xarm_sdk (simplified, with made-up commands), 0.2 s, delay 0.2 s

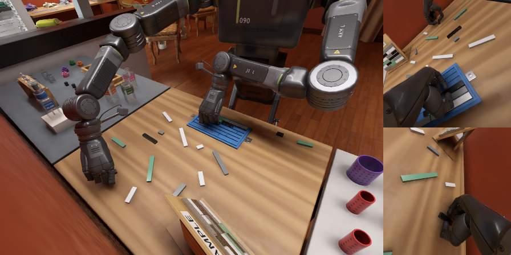R 641 -280 1, 7 -20 -98, 54 83 -13, 9, tips 17 30 107, 18 64 108, 7 43 74, -10 40 66, -21 39 59. L 285 -89 9, -16 1 -99, -97 20 16, 3, tips 18 -33 107, 18 -57 107, 7 -45 65, -10 -42 57, -22 -41 52. Base. Camera 809 127 490, -64 -37 -67, -45 89 -6
right.set_servo_cartesian([641.4, -280.0, 1.0, -172.4, 9.5, 148.1])
right.set_gripper_position(77)
right.move_thumb(17.3, 29.9, 107.0)
right.move_index(17.7, 64.0, 108.0)
right.move_middle(6.7, 43.2, 73.6)
right.move_ring(-9.8, 40.3, 65.8)
right.move_little(-21.4, 39.0, 59.2)
left.set_servo_cartesian([285.1, -89.2, 9.1, 170.7, -1.2, -101.2])
left.set_gripper_position(27)
left.move_thumb(18.1, -32.9, 107.1)
left.move_index(18.5, -57.3, 107.3)
left.move_middle(6.6, -44.5, 64.8)
left.move_ring(-10.3, -42.3, 57.3)
left.move_little(-21.8, -41.4, 52.1)
base.move(0.0, 0.0, 0.0)

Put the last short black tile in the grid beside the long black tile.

right.set_servo_cartesian([641.4, -280.1, 1.1, -172.3, 9.5, 148.1])
right.set_gripper_position(4)
right.move_thumb(17.3, 33.7, 106.6)
right.move_index(18.8, 56.9, 108.1)
right.move_middle(6.7, 43.3, 73.7)
right.move_little(-21.1, 38.3, 58.5)
left.set_servo_cartesian([285.1, -89.3, 9.3, 170.7, -1.3, -101.2])
left.set_gripper_position(58)
left.move_thumb(18.6, -30.2, 107.2)
left.move_index(18.4, -59.9, 107.5)
left.move_middle(6.6, -44.6, 64.8)
left.move_ring(-10.4, -42.5, 57.0)
left.move_little(-21.3, -41.0, 52.4)
base.move(-0.1, -0.1, 0.0)
